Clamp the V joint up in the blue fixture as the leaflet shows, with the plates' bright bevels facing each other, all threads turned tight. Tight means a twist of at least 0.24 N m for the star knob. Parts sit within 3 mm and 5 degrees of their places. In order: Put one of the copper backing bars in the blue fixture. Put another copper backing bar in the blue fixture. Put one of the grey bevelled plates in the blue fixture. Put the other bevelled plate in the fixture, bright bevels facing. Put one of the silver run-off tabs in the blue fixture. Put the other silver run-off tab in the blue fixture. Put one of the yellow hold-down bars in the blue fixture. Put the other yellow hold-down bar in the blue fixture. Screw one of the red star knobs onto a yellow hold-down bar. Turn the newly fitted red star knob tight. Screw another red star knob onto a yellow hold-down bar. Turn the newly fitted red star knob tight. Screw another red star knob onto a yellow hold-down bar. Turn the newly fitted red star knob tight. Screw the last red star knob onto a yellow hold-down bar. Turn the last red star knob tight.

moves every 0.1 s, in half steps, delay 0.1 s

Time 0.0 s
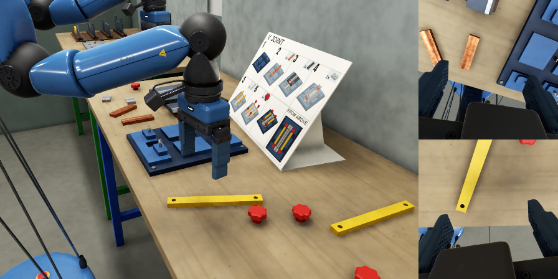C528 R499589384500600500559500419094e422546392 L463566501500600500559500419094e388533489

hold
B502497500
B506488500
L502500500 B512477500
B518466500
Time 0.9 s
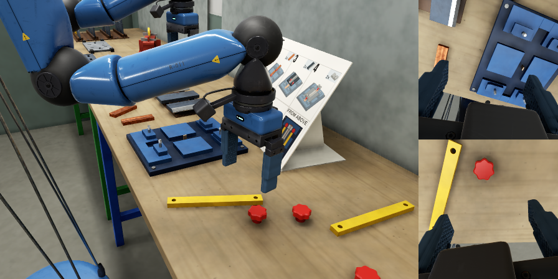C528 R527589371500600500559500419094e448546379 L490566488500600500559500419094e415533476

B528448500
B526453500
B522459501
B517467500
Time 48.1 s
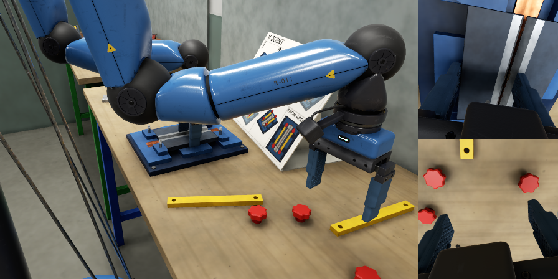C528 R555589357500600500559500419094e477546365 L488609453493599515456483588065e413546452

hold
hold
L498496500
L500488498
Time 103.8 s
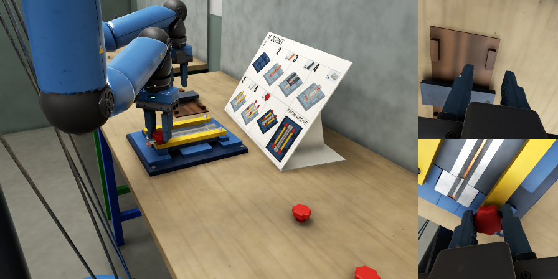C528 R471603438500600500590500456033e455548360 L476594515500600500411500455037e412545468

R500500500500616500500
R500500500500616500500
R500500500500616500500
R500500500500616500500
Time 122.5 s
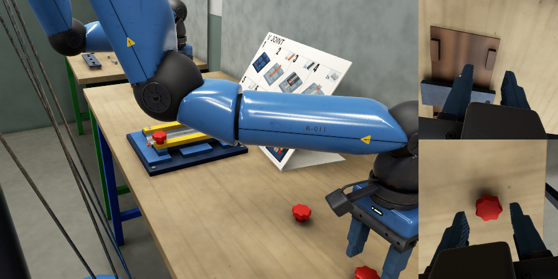C528 R565608341500600500545500411052e488542360 L475594515500600500411500455037e412545468

R502508500
R500516500
R500524500
R500530500
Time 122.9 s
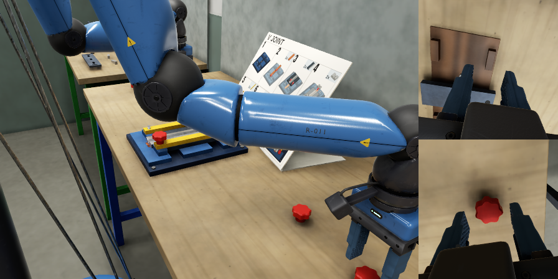C528 R565611341500600500545500411052e489542359 L476594515500600500411500455037e412545468

R500524500
R500514500
R500506500
hold
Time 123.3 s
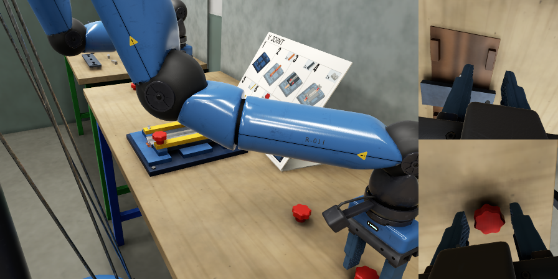C528 R566616341500600500545500411052e489542359 L476594515500600500411500455037e412545468

hold
R498500499500502500460
R500502498500502500460
R500500500500500500460
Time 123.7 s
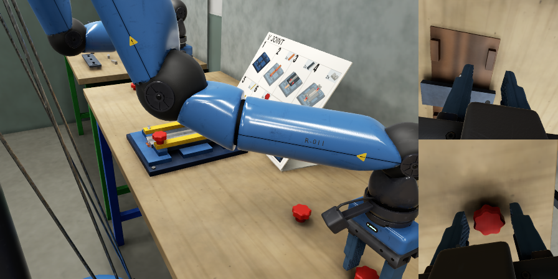C528 R565616341500600500544500410052e489542359 L476594515500600500411500455037e412545468

hold
R500500500500500500460
R500500500500500500465
hold
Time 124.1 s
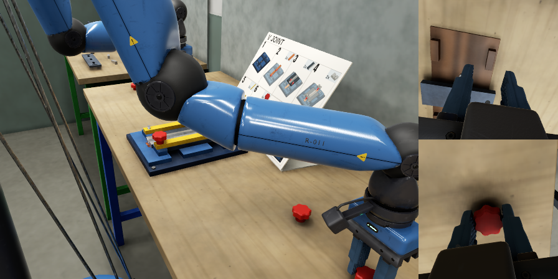C528 R565616341500600500545500411034e489542359 L476594515500600500411500455037e412545468

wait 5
R500488500
R498476500500498500500
R496460507500494500500
R491448521500486500500
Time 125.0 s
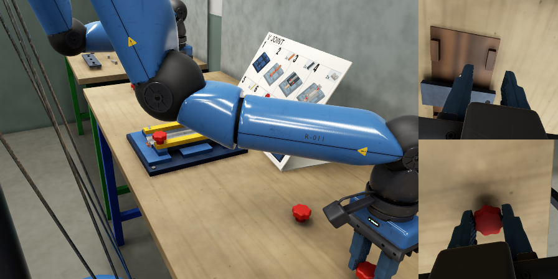C528 R565611341500600500547500411034e488542360 L476594515500600500411500455037e412545468

R478450544500468500500
R465462570500448500500
R456474593500432500500
R449484605500424502500
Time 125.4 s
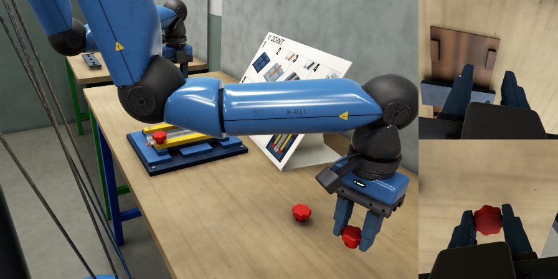C528 R558602356501600500575499434034e479546365 L476594515500600500411500455037e412545468

R446488609500420502500
R446490611500418500500
R444490612502418500500
R444488610502418501500
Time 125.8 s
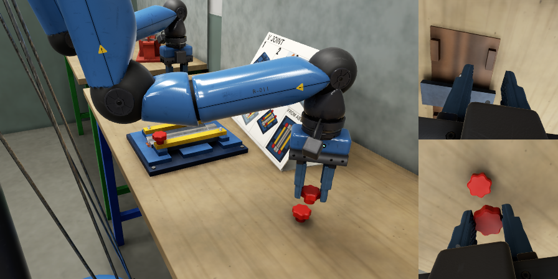C528 R547599381501600499600499491034e467548369 L476594515500600500411500455037e412545468

R446488611500418502500
R446488611500418502500
R446490611502416501500
R446490611502416501500
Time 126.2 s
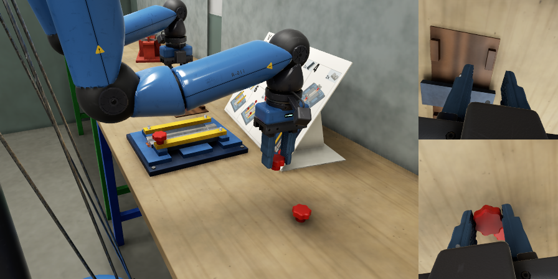C528 R535597405500600499585500552034e464548371 L476594515500600500411500455037e412545468

R447488613502418500500
R447486613502418500500
R446488611500418502500
R447488613500418502500
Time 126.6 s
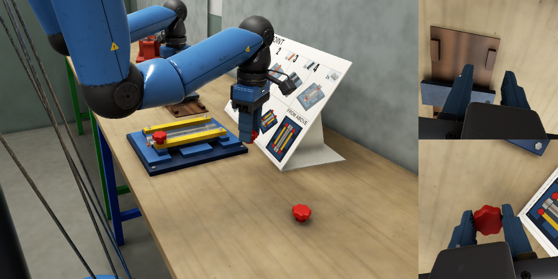C528 R524594427501600499545500589034e465548374 L476594515500600500411500455037e412545468

R445490614502418501500
R445494614502418501500
R447496613502418500500
R447498613502418500500
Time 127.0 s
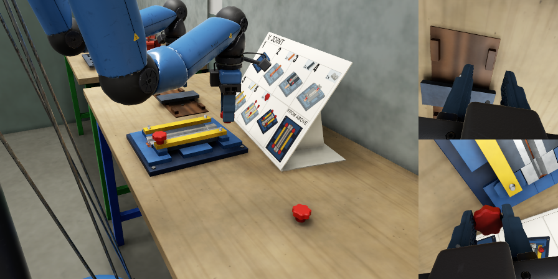C528 R513592452500600500484500599034e468546384 L476594515500600500411500455037e412545468

R448502609500422502500
R452508600500428502500
R463520579502444500500
R475528551502462500500
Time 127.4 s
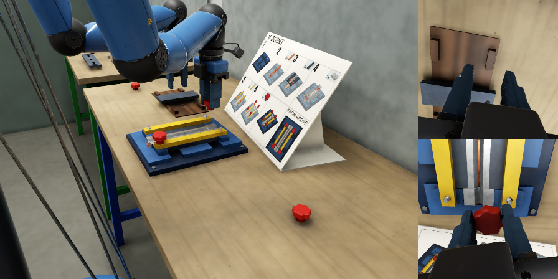C528 R502594474500600499433500574034e471541400 L476594515500600500411500455037e412545468

R488528526502480501500
R496522509
R500512500500498500500
hold
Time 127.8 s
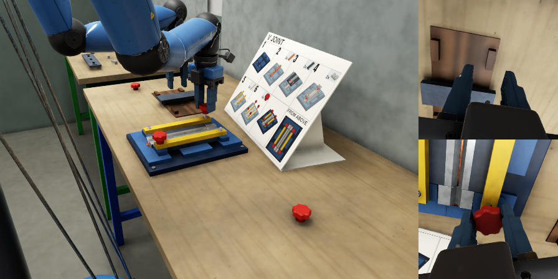C528 R500600479500600500424500565034e471539405 L476594515500600500411500455037e412545468

hold
hold
R500502502
R500506500
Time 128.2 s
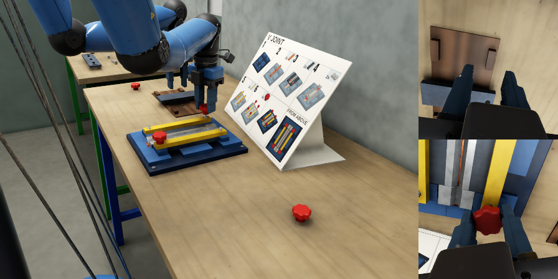C528 R500600479500600500424500565034e471539405 L476594515500600500411500455037e412545468

R500510500500502500500
R500512500
R500508500
R500506500
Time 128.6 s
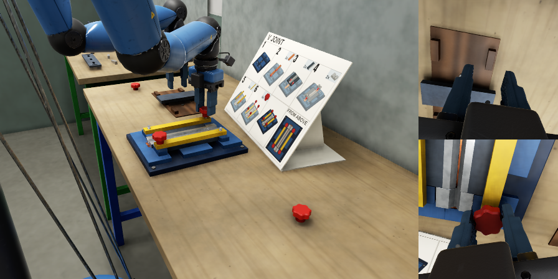C528 R500602479500600500424500565034e471539405 L476594515500600500411500455037e412545468

hold
hold
hold
R502504501500548500500
R502504501500598500500
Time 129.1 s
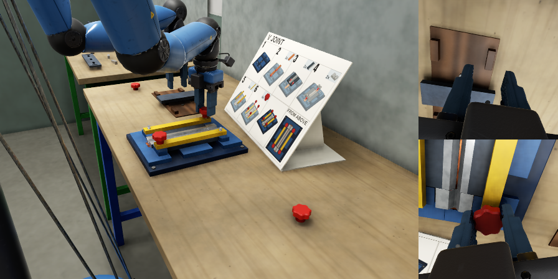C528 R499602479500600500424500565034e471539405 L475594515500600500411500455037e412545468

R502504501500614500500
R502504501500614500500
R502504500500614500500
R502504500500614500500
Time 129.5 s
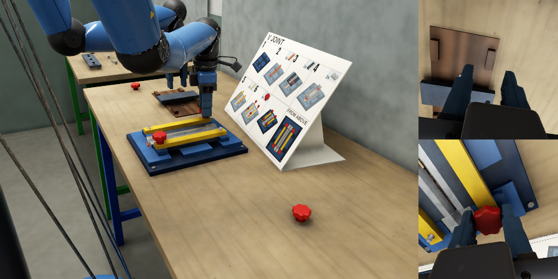C528 R499602479500600500504500600034e471539405 L475594515500600500411500455037e412545468

R502504500500616500500
R502504500500616500500
R502504500500614500500
R502504500500614500500
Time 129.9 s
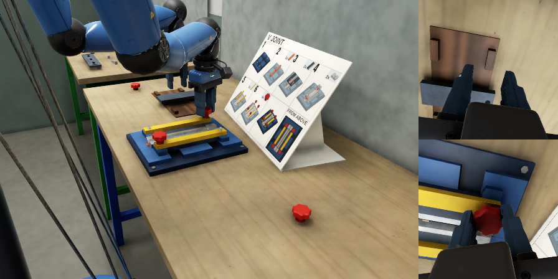C528 R499602479500600500572500569034e471539405 L475594515500600500411500455037e412545468

R502504500500616500500
R502504500500616500500
R502504500500616500500
R500504500500614500500
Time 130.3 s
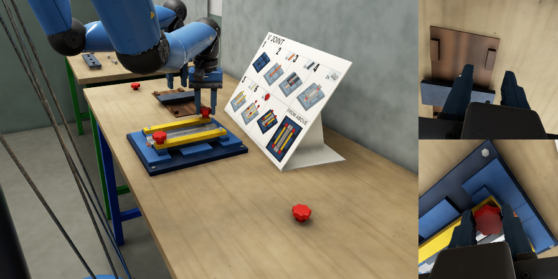C528 R500602479500600500599500489034e471539405 L475594515500600500411500455037e412545468

R500504500500614500500
R500504500500616500500
R500504500500616500500
R500504500500614500500
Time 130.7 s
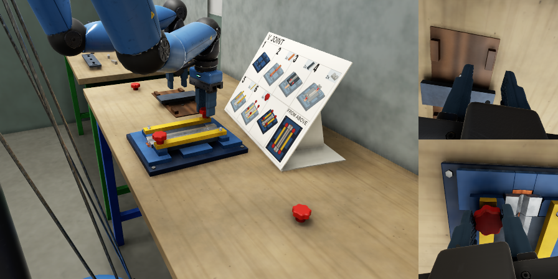C528 R500602479500600500546500411034e471539405 L476594515500600500411500455037e412545468

R500504500500614500500
R500504500500616500500
R500504500500616500500
R500504500500616500500
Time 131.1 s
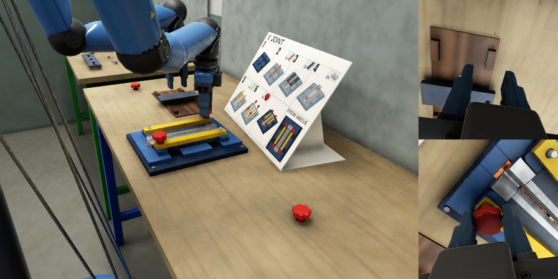C528 R500602479500600500461500408034e471539405 L475594515500600500411500455037e412545468

R500504500500614500500
R500504500500614500500
R500504502500616500500
R500504502500608500510
